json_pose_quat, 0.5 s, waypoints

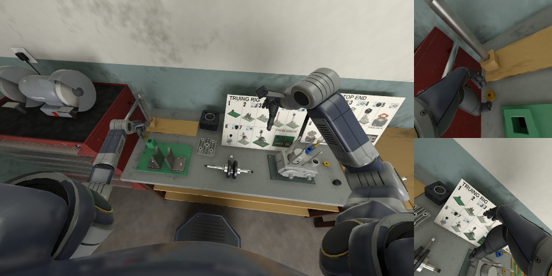R 510 -186 329, 0 0 -100, 100 0 0, 96, tips 15 -12 123, 21 106 124, 4 106 125, -13 107 122, -28 104 102. L 562 457 43, 0 0 -100, -94 -35 0, 42, tips 15 -19 124, 24 -76 126, 6 -76 125, -10 -40 66, -21 -39 59. Base. Camera 105 8 729, 56 6 -82, 11 -99 0
{"right": {"position": [0.510, -0.186, 0.329], "rotation": [0.001, -0.707, -0.707, 0.001], "gripper": 0.096, "thumb": [0.015, -0.012, 0.123], "index": [0.021, 0.106, 0.124], "middle": [0.004, 0.106, 0.125], "ring": [-0.013, 0.107, 0.122], "little": [-0.028, 0.104, 0.102]}, "left": {"position": [0.562, 0.457, 0.043], "rotation": [0.001, 0.822, -0.570, 0.000], "gripper": 0.042, "thumb": [0.015, -0.019, 0.124], "index": [0.024, -0.076, 0.126], "middle": [0.006, -0.076, 0.125], "ring": [-0.010, -0.040, 0.066], "little": [-0.021, -0.039, 0.059]}, "base": [0.000, 0.000, 0.000]}

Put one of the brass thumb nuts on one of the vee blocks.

{"right": {"position": [0.509, -0.186, 0.329], "rotation": [0.001, -0.707, -0.707, 0.000]}, "left": {"position": [0.563, 0.457, 0.018], "rotation": [0.000, 0.822, -0.570, 0.001], "gripper": 0.039, "thumb": [0.015, -0.019, 0.125], "index": [0.024, -0.074, 0.125], "middle": [0.006, -0.074, 0.125], "ring": [-0.010, -0.041, 0.066], "little": [-0.021, -0.039, 0.060]}}
